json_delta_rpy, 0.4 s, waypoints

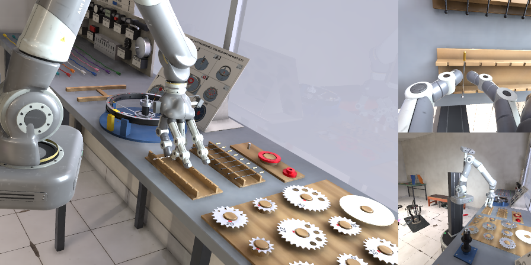R 406 213 37, 5 -10 -99, 45 -89 11, 6, tips 0 -16 176, 30 125 157, 0 13 178, -30 124 157. Base. Camera 231 -864 552, 21 90 -38, 98 -16 15

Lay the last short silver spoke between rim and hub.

{"arm": {"position": {"x": -0.3, "y": 0.0, "z": -6.1}, "rotation": {"roll": 0.0, "pitch": -0.3, "yaw": 0.3}, "thumb": {"thumb_x": 0.0, "thumb_y": 0.1, "thumb_z": 0.0}, "index": {"index_x": 0.0, "index_y": 0.1, "index_z": 0.3}, "middle": {"middle_x": 0.0, "middle_y": -0.1, "middle_z": -0.1}, "ring": {"ring_x": 0.0, "ring_y": -0.7, "ring_z": 0.4}}}
